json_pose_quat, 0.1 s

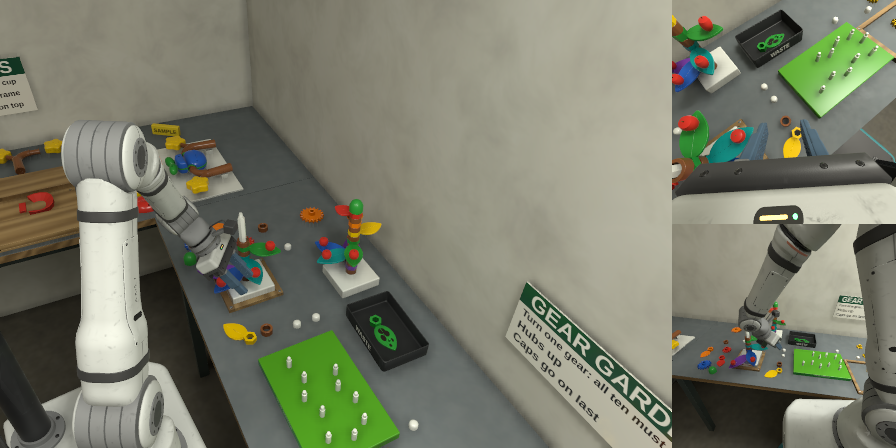R 396 262 177, 45 -38 -81, -64 -77 0, 46. Base. Camera 65 -543 1037, 46 63 -62, 83 -56 4
{"arm": {"position": [0.396, 0.262, 0.177], "rotation": [0.106, 0.894, -0.325, 0.292], "gripper": 0.046}, "base": [0.000, 0.000, 0.000]}

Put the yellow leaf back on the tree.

{"arm": {"position": [0.387, 0.243, 0.122], "rotation": [0.097, 0.902, -0.299, 0.295]}}
